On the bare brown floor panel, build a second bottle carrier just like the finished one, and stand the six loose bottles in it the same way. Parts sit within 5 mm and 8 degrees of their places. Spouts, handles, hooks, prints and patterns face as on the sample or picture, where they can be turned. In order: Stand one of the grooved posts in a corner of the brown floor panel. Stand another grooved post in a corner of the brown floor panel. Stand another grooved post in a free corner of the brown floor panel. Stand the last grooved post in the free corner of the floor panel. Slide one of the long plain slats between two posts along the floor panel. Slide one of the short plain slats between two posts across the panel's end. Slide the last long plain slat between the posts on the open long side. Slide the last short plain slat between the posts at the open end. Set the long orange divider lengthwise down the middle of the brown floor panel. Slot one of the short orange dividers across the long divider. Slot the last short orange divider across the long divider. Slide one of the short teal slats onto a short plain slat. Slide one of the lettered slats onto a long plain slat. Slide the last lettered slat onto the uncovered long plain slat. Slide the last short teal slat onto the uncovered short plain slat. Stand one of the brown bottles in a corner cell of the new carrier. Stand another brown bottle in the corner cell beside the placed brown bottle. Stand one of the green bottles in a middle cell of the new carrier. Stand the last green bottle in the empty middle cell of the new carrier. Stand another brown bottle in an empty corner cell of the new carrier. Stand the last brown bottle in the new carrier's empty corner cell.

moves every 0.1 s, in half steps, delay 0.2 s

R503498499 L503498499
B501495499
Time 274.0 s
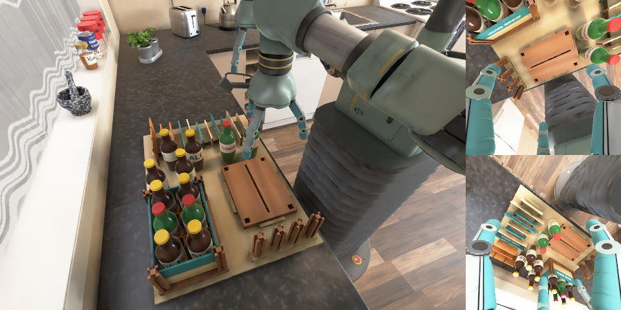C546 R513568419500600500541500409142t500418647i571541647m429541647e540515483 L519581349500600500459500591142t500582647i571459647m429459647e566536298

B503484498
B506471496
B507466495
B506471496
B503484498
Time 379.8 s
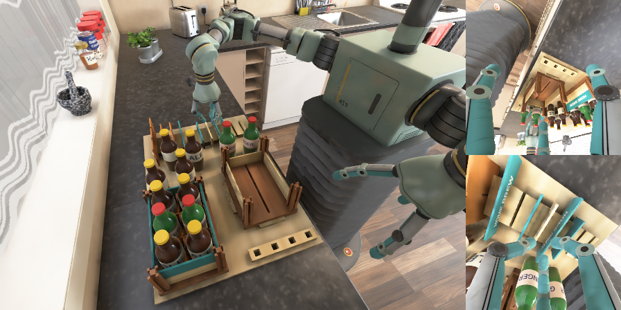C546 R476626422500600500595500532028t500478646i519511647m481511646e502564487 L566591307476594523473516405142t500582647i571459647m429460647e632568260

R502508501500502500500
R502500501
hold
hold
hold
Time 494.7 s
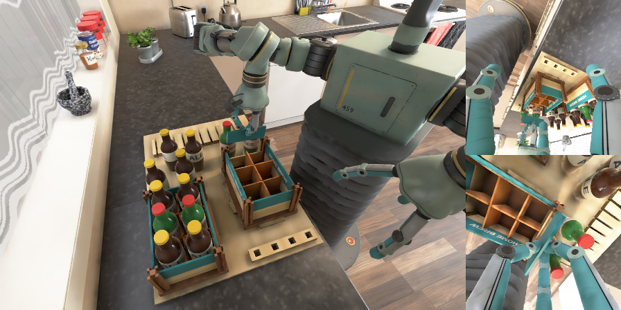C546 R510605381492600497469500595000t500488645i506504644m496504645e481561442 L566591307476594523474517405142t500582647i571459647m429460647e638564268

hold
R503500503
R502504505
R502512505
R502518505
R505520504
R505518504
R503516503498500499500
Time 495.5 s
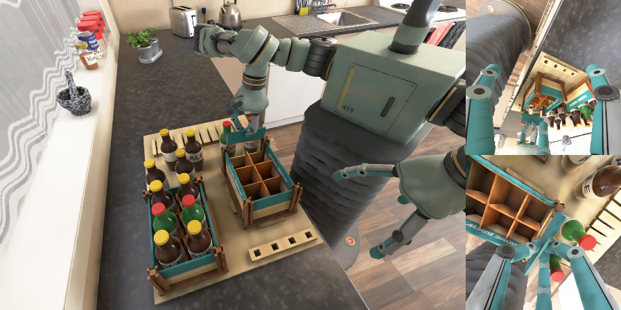C546 R510608382492600497469500595000t500488645i506504644m496504645e481562443 L566591307476594523474517405142t500582647i571459647m429460647e638564268

R501518503499500497500
R499522502501500492500
R497526501504500489500
R498534499505500487500
R498544499504500489500
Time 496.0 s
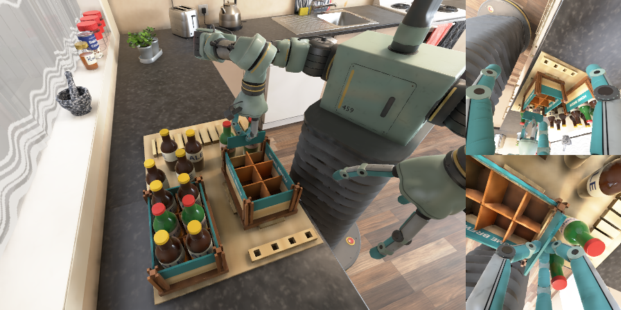C546 R510612382494600497469501595000t500488645i506504644m496504645e480565444 L566591307476594523474517405142t500582647i571459647m429460647e638564268

R500548500
R500548500
R502538501
R502526501
R502514501
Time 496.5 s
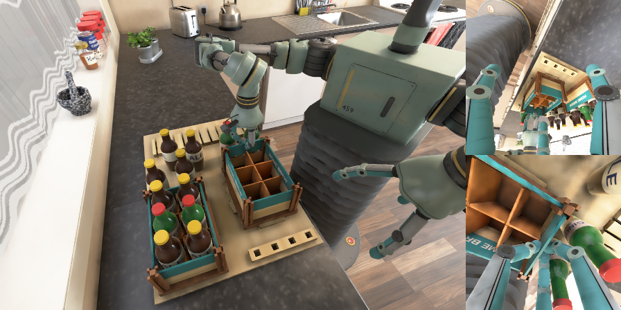C546 R509621382500600500469500595000t500488645i506504644m496504645e480572444 L565591307476594523474517405142t500582647i571459647m429460647e638564268

hold
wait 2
Rt500520488i478486481m524485479
Rt500507497i492495495m509494494
Rt500499500i501500500m499500500
Rt500498500i501501500m498501500
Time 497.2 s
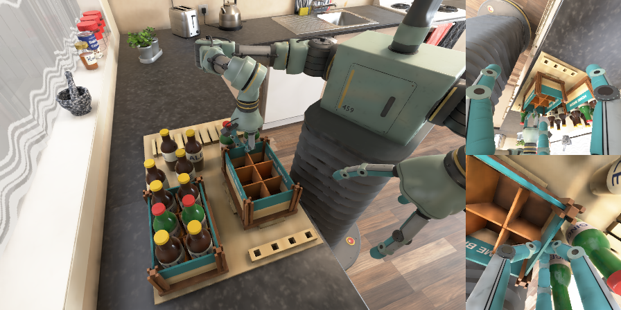C546 R509623381500600499469501595000t500489645i506504644m496504645e480574445 L566591307476594523474517405142t500582647i571459647m429460647e638564268

Rt500497500i502501500m498501500
Rt500495500i503501499m497501499
Rt500484502i514506501m484507500
Rt500472502i524512501m473512500
Rt500469503i519509502m479510501
Rt500472502i510505501m489505501
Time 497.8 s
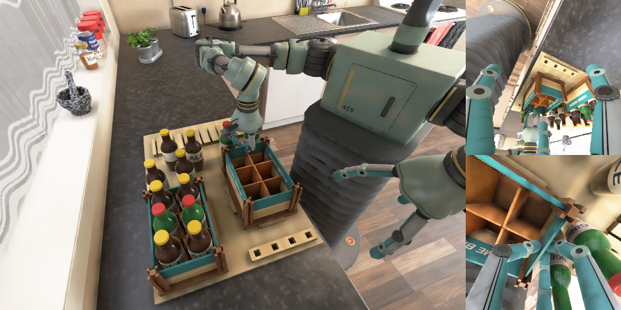C546 R509623381500600499469501595012t500485643i512508645m490508645e480574445 L566591307476594523474517405142t500582647i571459647m429460647e638564268

Rt500480502
hold
R502500501
R504492501t500496501
R504478501t500499502m501501500
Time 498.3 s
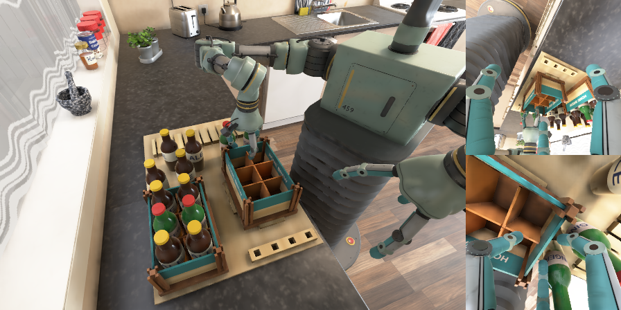C546 R509623382500600499469501595060t500454645i529517646m470517647e480574445 L566591307476594523474517405142t500582647i571459647m429460647e638564268

R500450500t500503502e501480487
R494420500500504500500t500511501e503458493
R476396501500510500500t500513499e505440504
R454382503500518500500t500510499m500499500e509428510
R421390504500528500500
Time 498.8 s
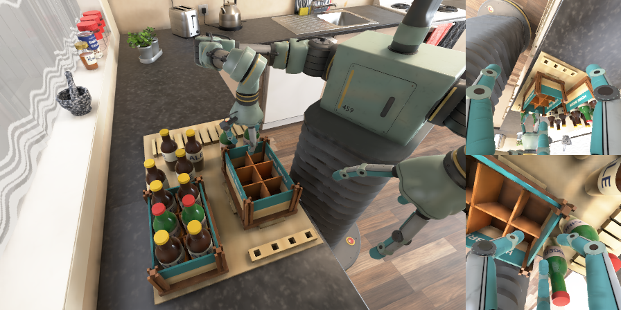C546 R509615381500600499470501595057t500458648i529517646m471518647e480571444 L565591307476594523474517405142t500582647i571459647m429460647e638564268

R396408503500536500500t500502500
R374438505502542501500
R363464505502546501500
R360484506502548501500
R367496504502546501500
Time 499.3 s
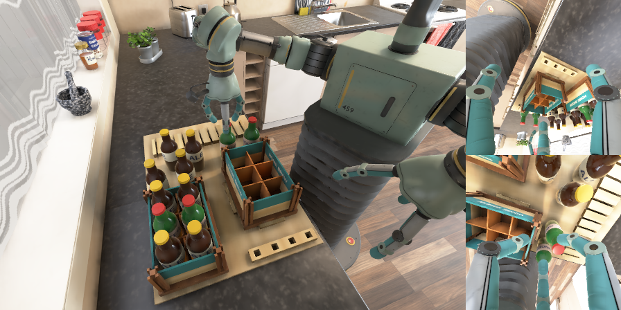C546 R491597382500600500491500600052t500466647i529517646m470517647e482558448 L566591307476594523474517405142t500582647i571459647m429460647e638564268

R393512504501538503500
R426528503501526503500
R460540504499514502500
R484540502
R497528501499502502500
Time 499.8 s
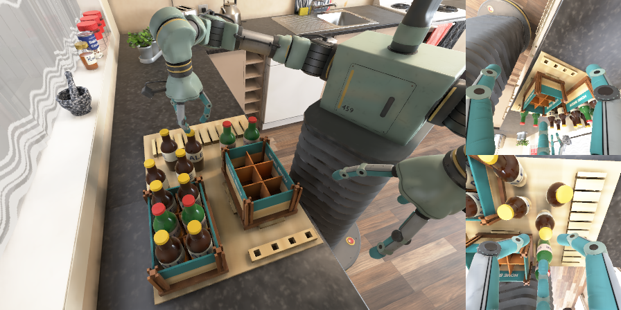C546 R468598382501600501518499598052t500466647i529517646m470517647e482557449 L565591307476594523474517405142t500582647i571459647m429460647e638564268

R502514501
hold
hold
hold
hold
hold
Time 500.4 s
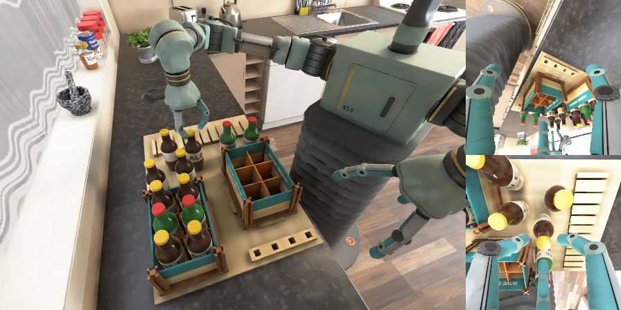C546 R466603382500600501520499598052t500466647i529517646m470517647e481560449 L565591307476594523474517405142t500582647i571459647m429460647e639564268

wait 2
R504512501t500505500i496498500m504498500
R504528500
R504540500t500505500i496498500m504498500
R504540500t500505500i496498500m504498500
R504530501t500505500i496498500m504498500
Rt500505500i496498500m504498500
Rt500505500i496498500m504498500
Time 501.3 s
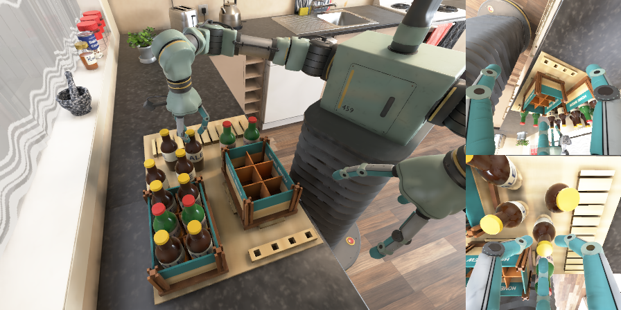C546 R466609382500600501520499598041t500472647i525514646m475514647e481564450 L565591307476594523474517405142t500582647i571459647m429460647e639564268

Rt500505500i496498500m504497500
R502496501t500505500i496498500m504497500
Rt500505500i496497500m504497500
Rt500505500i496497500m505498500
Rt500505500i500499500m505498500
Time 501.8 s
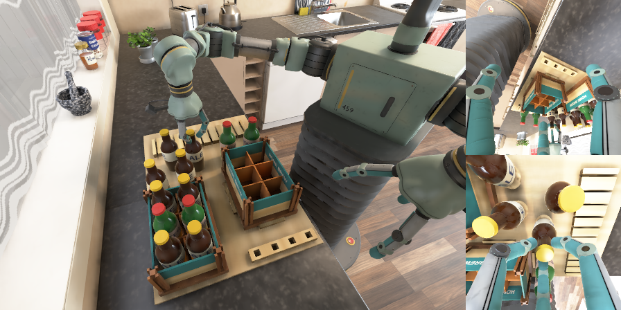C546 R467611382500600501520499598027t500480647i519511647m481511647e481565450 L565591307476594523474517405142t500582647i571459647m429460647e638564268

Rt500500499i501500500m505498500
Rt500507497i491495496m507496496
Rt500517491i477487487m519489488
Rt500523487i471484481m524486482
Rt500521488i473484482m524486483
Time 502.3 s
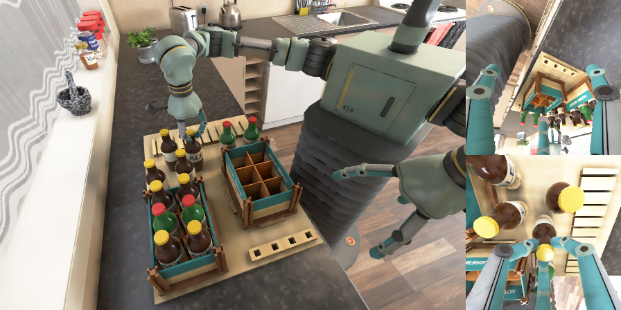C546 R467611382500600501520499598022t500483647i519511647m485509647e481565450 L565591307476594523474517405142t500582647i571459647m429460647e639564268

hold
R504488501t500520489m524487484
R504474501
R504446500
R508412497497502501500t500523487i470482479m527486481
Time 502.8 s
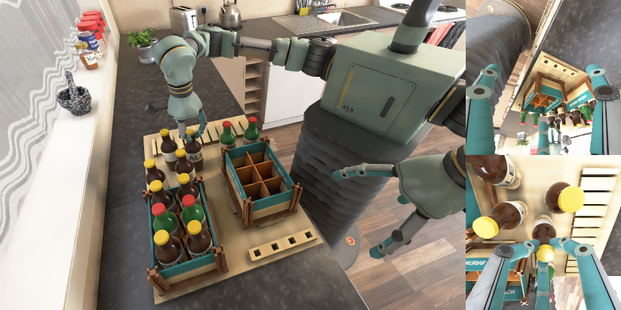C546 R467611382500600501520499598018t500485646i517510646m486508646e481565450 L565591307476594523474517405142t500582647i571459647m429460647e639564268

R521382489t500525485i467480476m530484477
R541370477499504502500t500527482i465479472m533483473
R561370466500504500500
R578380455500506500500t500527483
R588388450500506500500i465478472
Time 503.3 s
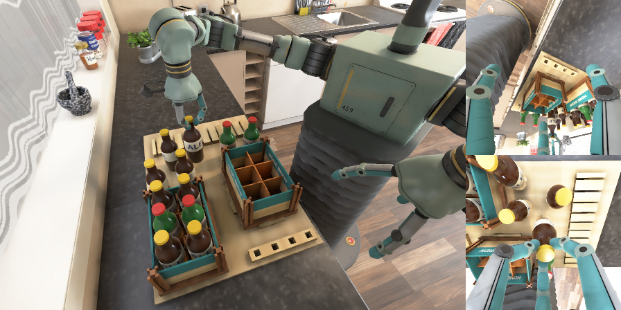C546 R469595381500600500521500598018t500485646i517510646m486508646e482555448 L565591307476594523474517405142t500582647i571459647m429460647e639564268

R594396444500508500500
R602412441500508500500e524448421
R611432436500508500500e524458417
R619456430500510500500e522470414
R624476428501510498500e523480408
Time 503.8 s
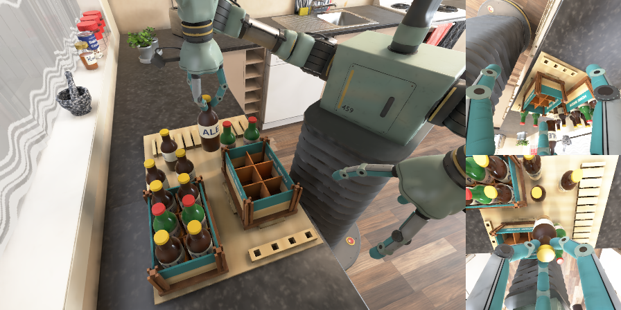C546 R483575372500600500525500597017t500486646i517511646m486508646e487541436 L565591307476594523474517405142t500582647i571459647m429460647e639564268

R625490426501510498500
R627496427501510498500
R625500426500510500500
R624502430498510499500
R607520439498510499500
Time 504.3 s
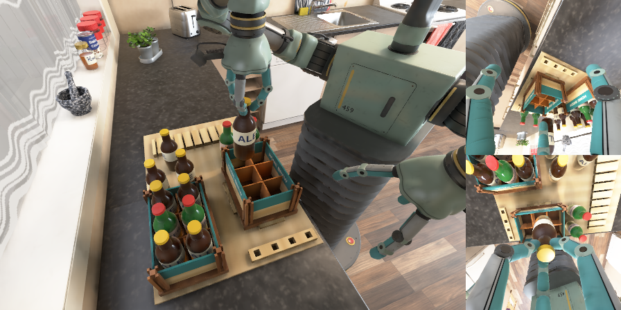C546 R509569355500600501532500595017t500486646i517510646m486508646e492537418 L566591307476594523474517405142t500582647i571459647m429460647e639564268

R585544452
R557562470
R529562486500502500500
R511544498
hold
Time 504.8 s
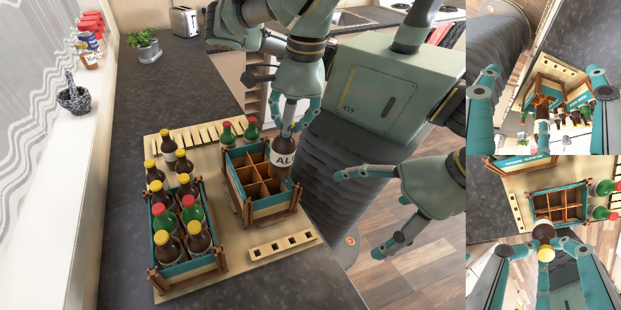C546 R530575343500600500537500593017t500486646i517510646m486508646e497541399 L566591307476594523474517405142t500582647i571459647m429460647e639564268

hold
hold
Rt501526484m533484474
hold
hold
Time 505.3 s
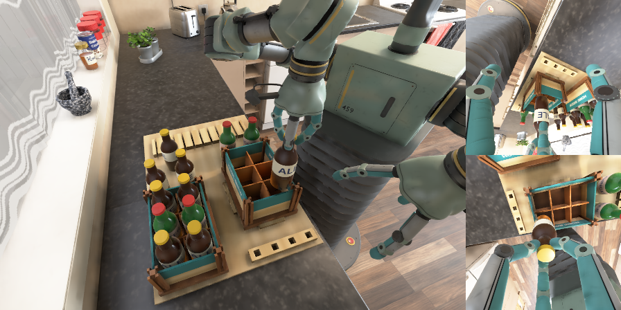C546 R531581342500600500538500593017t500486646i517510646m486508646e496546397 L566591307476594523474517405142t500582647i571459647m429460647e639564268

hold
R499496504
R498496506
hold
hold
hold
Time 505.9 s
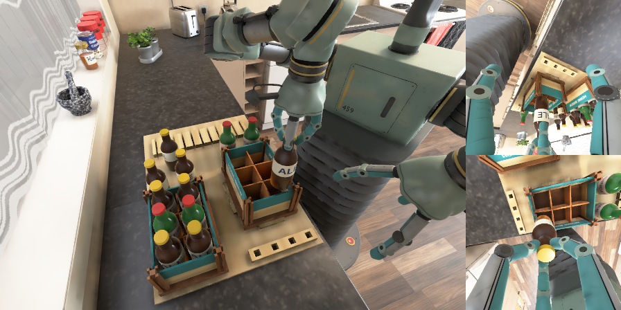C546 R531581342500600500538500593017t500486646i517510646m486508646e496546397 L566591307476594523474517405142t500582647i571459647m429460647e639564268

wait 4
R503496503502500501500t501526484i464478471m533484474
R503496503504498501500
R503504503
R503516503e497520492
R502532505
R500546504
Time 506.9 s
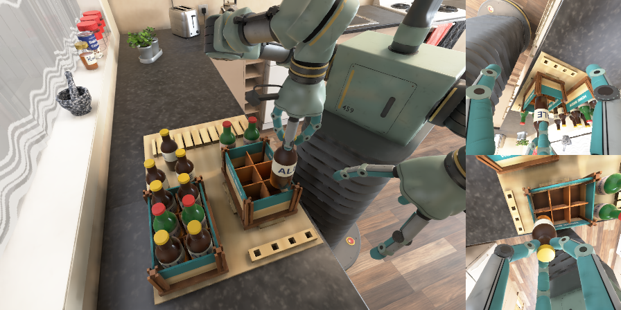C546 R531581342499600502537499593017t500486646i517510646m486508646e496546397 L566591307476594523474517405142t500582647i571459647m429460647e639564268

R499562504
R497578503
R498588506
R496586505
R498568506
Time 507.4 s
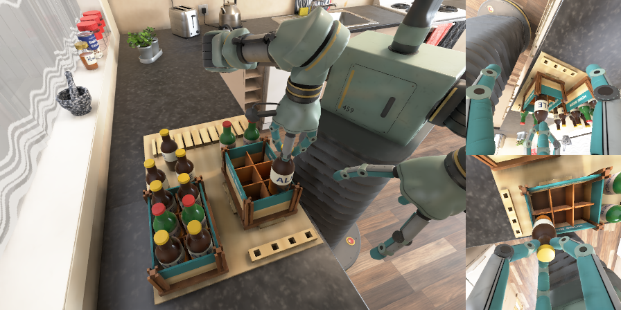C546 R531592342499600502537498593017t500486646i517510646m486508646e494555396 L566591307476594523474517405142t500582647i571459647m429460647e639564268

R498544506
R500522504
Rt501525484m533485474
hold
Rt501525484i465478471
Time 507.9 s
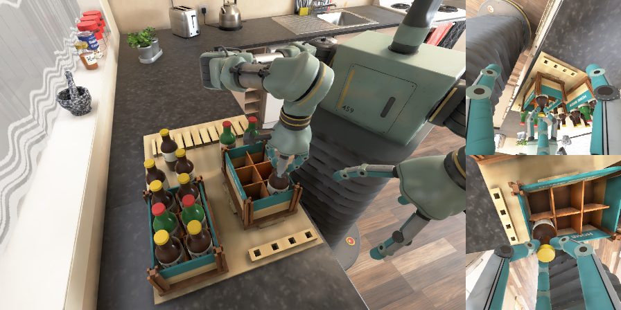C546 R530606343499600502537498593017t500486646i517510646m486508646e491565396 L566591307476594523474517405142t500582647i571459647m429460647e639564268

Rt501525484
Rt501525484
Rt500492499i498499497m499501497
Rt500488499i509505500m492504499
Rt500488498i508506499m493505499
Rt500491500i510507500m493506498
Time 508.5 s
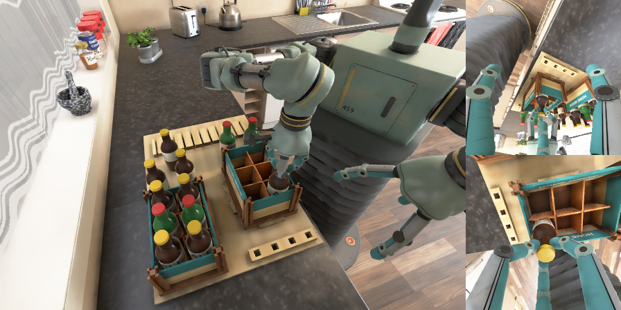C546 R531606343499600502537498593019t500484645i518510646m486508645e491565396 L566591307476594523474517405142t500582647i571459647m429460647e639564268

R500498504t500499502i502502501m493505501
Rt500503502i498499501m496502502
Ri496497501m499500503
R501498503t500502501
Rm502499501
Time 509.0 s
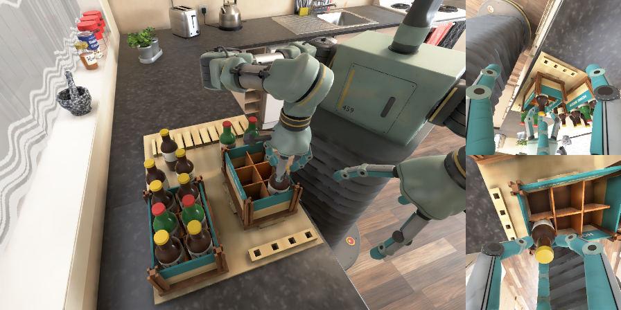C546 R531606343499600502537498593041t500474646i526515646m476515645e491565396 L566591307476594523473517405142t500582647i571459647m429460647e639564268

hold
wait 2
R500484504t500495500i503502500m497501500
R500466504t500490500i507504500m493503500
R499432504m494503500e509454499
R493408506500502500500t500495500i504502500e511436504
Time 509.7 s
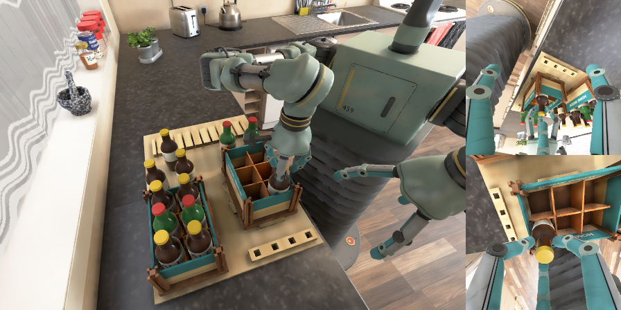C546 R531606343499600502537498593037t500475647i523513647m477514646e491565396 L566591307476594523474517405142t500582647i571459647m429460647e639564268

R472406511500508500500e505434519
R446422518498514499500
R410452527498524499500
R383476536498530499500
R366492540498534499500
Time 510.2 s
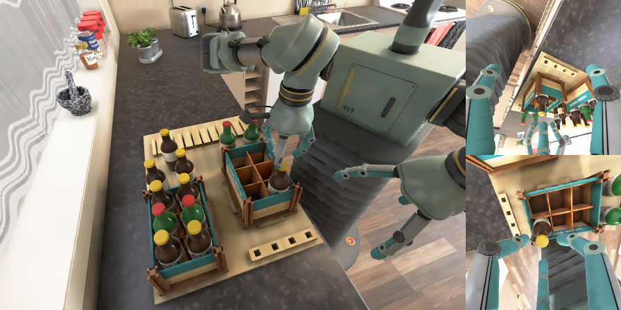C546 R527591343499600502540498592052t500466647i529517647m471517647e492554399 L566591307476594523474517405142t500582647i571459647m429460647e639564268

R359498542498536499500
R359498542497536501500
R359496542499536502500
R359498542499536502500
R359500542499536502500e490502541
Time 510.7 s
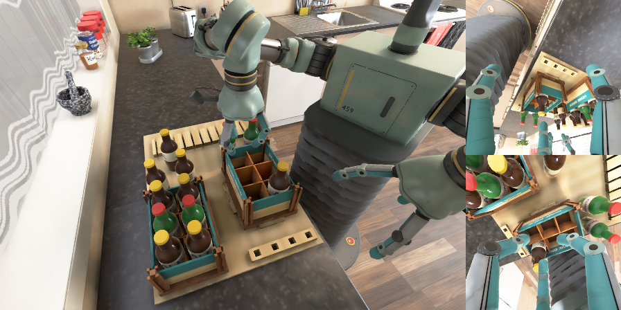C546 R501588350500600501560499580052t500466647i529517647m471517647e486552415 L565591307476594523474517405142t500582647i571459647m429460647e638564268

R362508541497536501500e490512531
R370524537497534501500
R393552532500528500500
R420574523499520502500
R456576515
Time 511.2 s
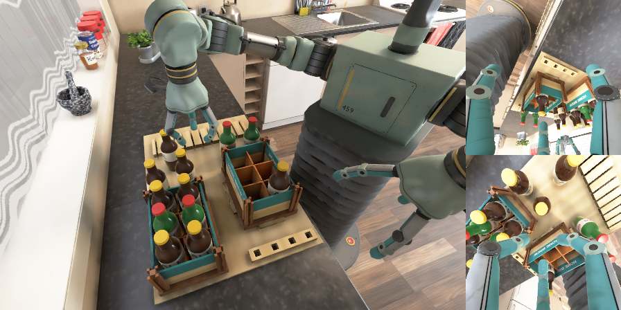C546 R473589358501600500578500563052t500466647i529517647m471517647e484552425 L566591307476594523474517405142t500582647i571459647m429460647e639564268

R480560507499506502500
R494534504
hold
hold
hold
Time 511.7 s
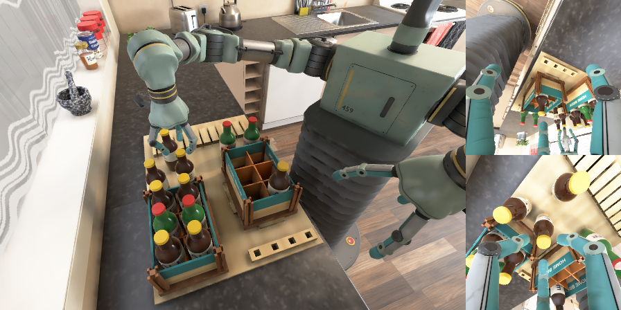C546 R462603361500600500583500555052t500466647i529517647m471517647e482561427 L565591307476594523474517405142t500582647i571459647m429460647e639564268

R504498501
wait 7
R504498500
hold
hold
hold
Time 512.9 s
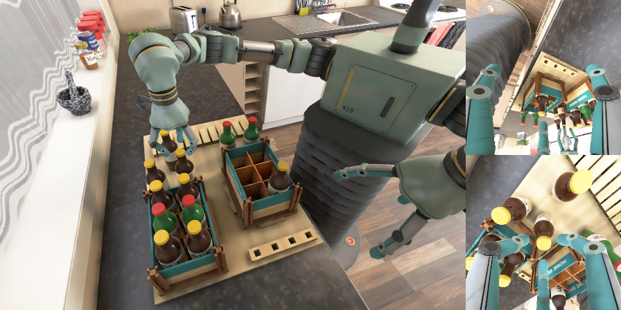C546 R462603361500600500583500555052t500466647i529517647m471517647e482561427 L566591307476594523474517405142t500582647i571459647m429460647e639564268

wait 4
R502512501t500505500i496498500m504498500
R500528500
R500540500502500501500t500505500i496498500m504498500
R500542500t500505500i496498500m504498500
R502530501t500505500i496498500m504498500
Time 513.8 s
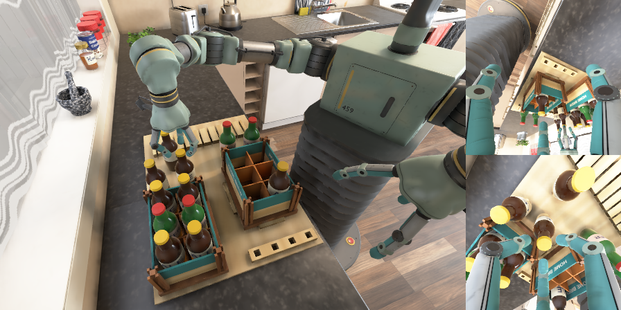C546 R462605360500600500583500555045t500470647i527515647m473515647e481563427 L566591307476594523474517405142t500582647i571459647m429460647e639564268

Rt500505500i496498500m504498500
Rt500505500i496497500m504498500
Rt500505500i496497500m504497500
Rt500505500i496497500m504497500
Rt500505500i495498500m504497500
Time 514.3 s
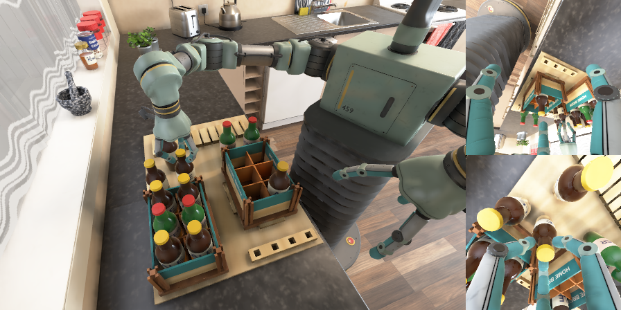C546 R462611360500600501583500555032t500477647i521512647m479513647e481566427 L565591307476594523474517405142t500582647i571459647m429460647e639564268

Rt500505500i499500500m504498500
Rt500505500m504498500
Rt500500499m502499500
Rt500511495i484490492m513492493
Rt500519489i473484483m523486484
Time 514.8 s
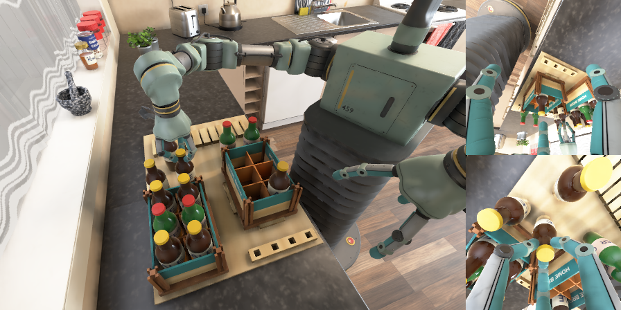C546 R462611360500600501583500555022t500484647i519511647m484510647e481566427 L565591307476594523474517405142t500582647i571459647m429460647e639564268

Rt500521488i472484482m525486483
Rm524487484
hold
R501488503t500519489
R501476503m524488484
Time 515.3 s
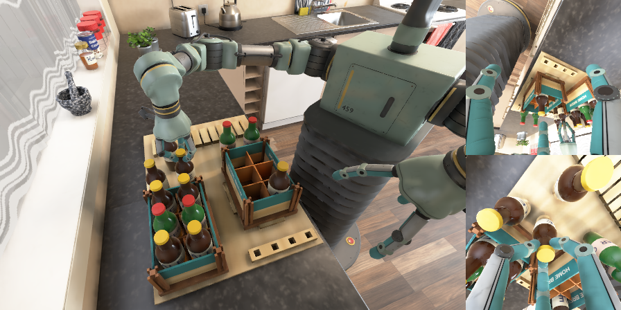C546 R462611360500600501583500555018t500486646i517510646m485508646e481566427 L565591307476594523474517405142t500582647i571459647m429460647e639564268

R502448501
R504412501t500522487i470482479m527486480
R509380499t500524485i467481476m530485477
R519362495500498500500t500527483i465479472m533483474
R537362487500496500500
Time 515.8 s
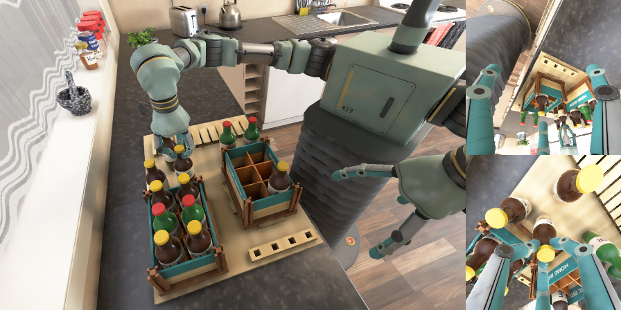C546 R462605360500600501583500555018t500486646i517510646m485508646e482562426 L565591307476594523474517405142t500582647i571459647m429460647e639564268

R556368477500492500500t500526483
R577382468500490500500e536428456
R592396461500486500500e538436452
R607418456500484500500e537444454
R618442451500482500500e536454452
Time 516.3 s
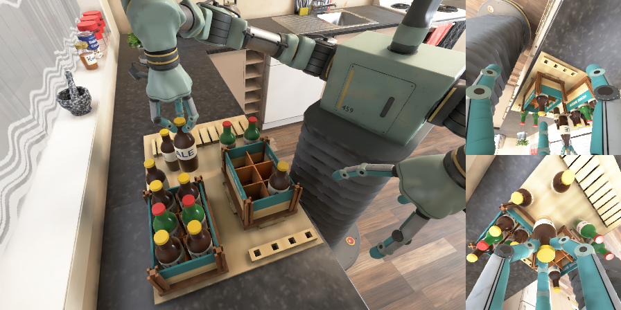C546 R469580357500600501582500558017t500486645i517510646m486508645e487544421 L565591307476594523474517405142t500582647i571459647m429460647e639564268

R627464449500482500500
R632482446500482500500
R631494446500482500500
R628504447500482500500m533484474
R612522454499484497500
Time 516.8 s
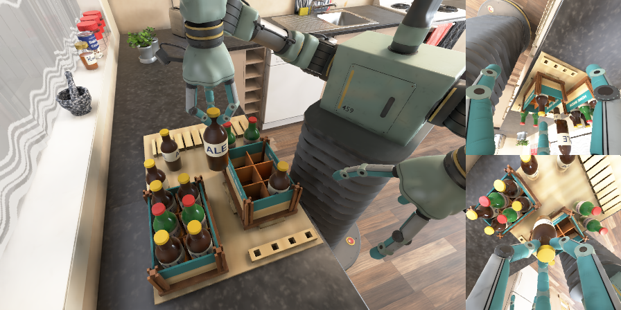C546 R492569347499600501574500567017t500486645i517510646m486508645e494536412 L566591307476594523474517405142t500582647i571459647m429460647e639564268

R589546464499488497500
R558560477499492497500
R530560490
R511542500
hold
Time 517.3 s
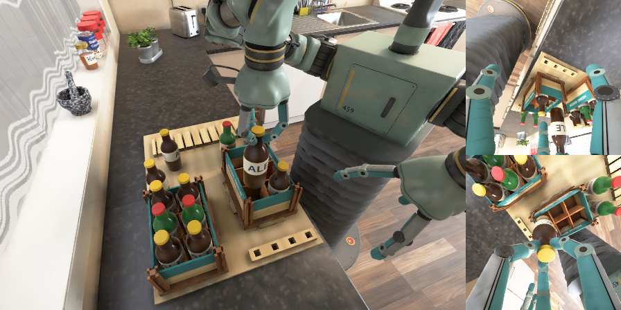C546 R514575337500600501567500574017t500486645i517510646m486508645e496540401 L566591307476594523474517405142t500582647i571459647m429460647e639564268

R502504505
hold
Rt501525484i465478471m534485474
hold
hold
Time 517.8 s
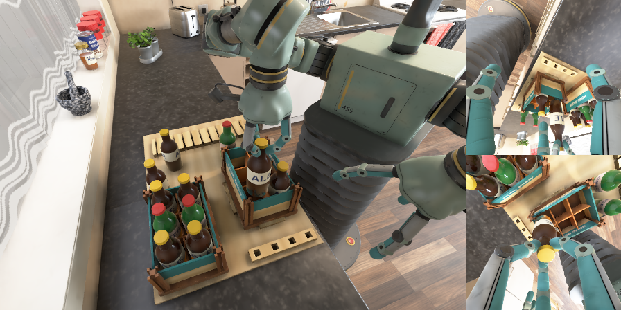C546 R515581337500600500566500575017t500486645i517510646m486508645e495545400 L566591307476594523474517405142t500582647i571459647m429460647e639564268

hold
R500496504
R500496506t501525484i465479472m533485474
hold
hold
hold
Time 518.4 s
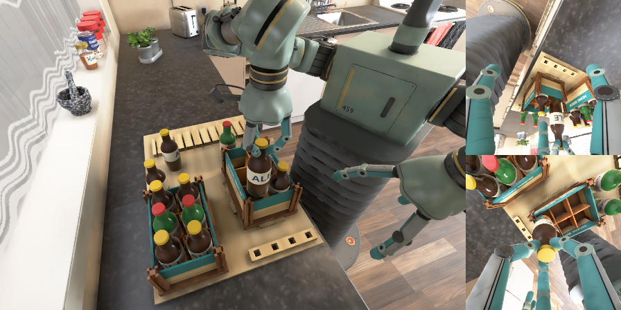C546 R515581337500600500566500575017t500486645i518510646m486508645e495545400 L566591307476594523474517405142t500582647i571459647m429460647e639564268

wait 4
R500504504501498503500
R500516504503496503500
R501532503t501525484i464479471
R501546503502496501500e488544491
R500564504e483558493
